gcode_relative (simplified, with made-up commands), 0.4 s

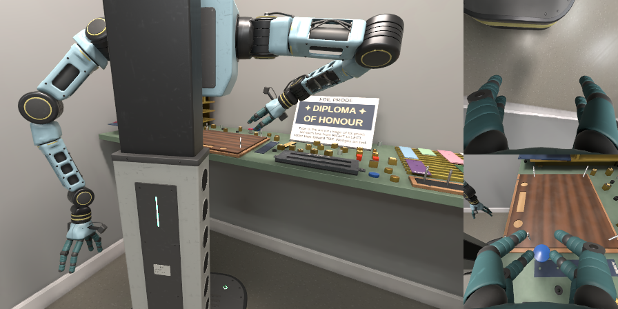R 313 -211 916, 25 72 -65, 95 -32 0, 40, tips 19 -28 131, 19 28 131, -19 22 130, -19 -19 131. L -41 357 480, -19 0 -98, -98 0 19, 112, tips 19 66 131, 19 -66 131, -19 -66 131, -19 66 131. Base. Camera -655 -252 1074, 95 14 -29, 15 -99 2

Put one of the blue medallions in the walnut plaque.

T1 G91 G1 X-16.3 Y88.0 Z-23.7 A0.1 B0.0 C12.9 S40.0
T2 G91 G1 X0.3 Y0.2 Z-0.1
